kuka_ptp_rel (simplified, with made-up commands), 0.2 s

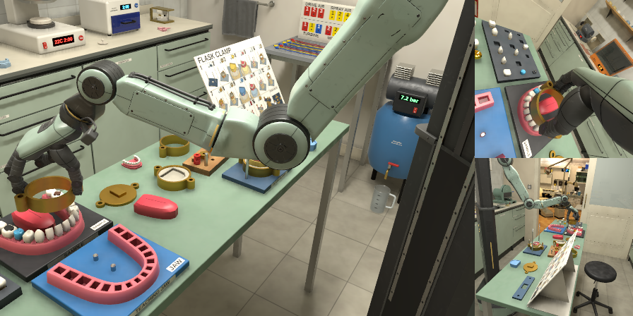R joints 25 24 84 4 -70 -16, 688 -256 992, -2 -10 -99, 98 -19 0, 86, tips 20 5 149, 31 110 150, 8 110 150, -13 52 67. Torso joints 796. Base. Camera 567 557 1489, -28 -83 -48, -95 29 6

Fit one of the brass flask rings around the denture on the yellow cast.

PTP_REL {A1 1.48, A2 -3.03, A3 6.09, A4 -1.96, A5 -3.02, A6 3.02}
GRIP(71.2)
